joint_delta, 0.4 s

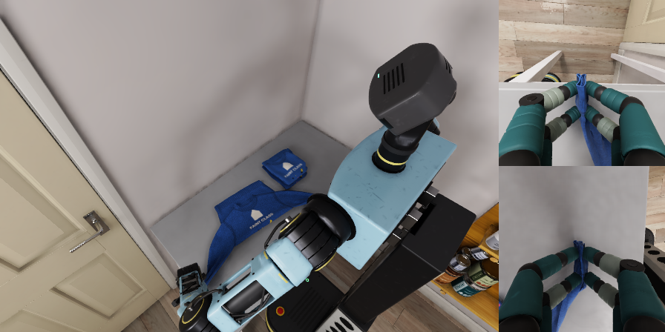R joints 34 70 -104 101 33 -34 -103, 234 -354 44, 6 0 -100, -98 19 -6, 2, tips 18 -10 129, 19 7 129, -19 9 129, -19 -8 129. L joints 19 63 -68 79 63 -39 -156, 341 425 44, 7 0 -100, 100 4 7, 0, tips 18 8 129, 19 -8 129, -19 -7 129, -19 9 130. Torso joints 940. Base. Camera -25 480 1146, 48 -44 -76, -69 -72 -2

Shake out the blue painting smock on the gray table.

R488488500491482504514498t500517491i500474484m500474484r500526484 L498489496488501497493499t500483491i500526483m500526484r500471481 B500500500
